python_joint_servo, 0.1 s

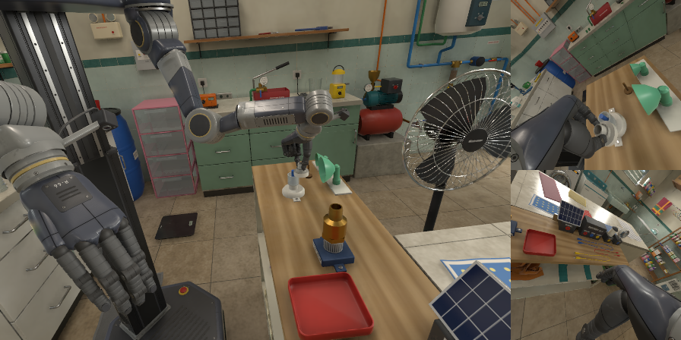R joints 68 46 -84 116 28 -82 35, 465 -220 243, 0 0 -100, 100 0 0, 96, tips 15 -12 123, 21 106 124, 4 106 125, -13 107 122, -28 104 102. L joints -7 40 37 60 -57 -112 113, 443 385 134, -1 1 -100, 83 -56 -1, 8, tips 17 -29 124, 16 -59 125, 7 -45 62, -10 -43 56, -22 -41 51. Torso joints 738. Base. Camera 774 -319 501, -53 73 -44, 83 56 -7
right.servo_j([1.180, 0.795, -1.464, 2.026, 0.490, -1.430, 0.614])
right.gripper.move(0.096)
right.move_thumb(0.015, -0.012, 0.123)
right.move_index(0.021, 0.106, 0.124)
right.move_middle(0.004, 0.106, 0.125)
right.move_ring(-0.013, 0.107, 0.122)
right.move_little(-0.028, 0.104, 0.102)
left.servo_j([-0.123, 0.705, 0.644, 1.055, -1.003, -1.951, 1.976])
left.gripper.move(0.008)
left.move_thumb(0.017, -0.029, 0.124)
left.move_index(0.016, -0.059, 0.125)
left.move_middle(0.007, -0.045, 0.062)
left.move_ring(-0.010, -0.043, 0.056)
left.move_little(-0.022, -0.041, 0.051)
torso.move(0.738)
base.move(0.000, 0.000, 0.000)

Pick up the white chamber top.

left.servo_j([-0.112, 0.749, 0.742, 1.048, -1.061, -1.985, 2.042])
left.gripper.move(0.000)
left.move_thumb(0.019, -0.054, 0.115)
left.move_index(0.020, -0.035, 0.115)
left.move_little(-0.021, -0.041, 0.051)
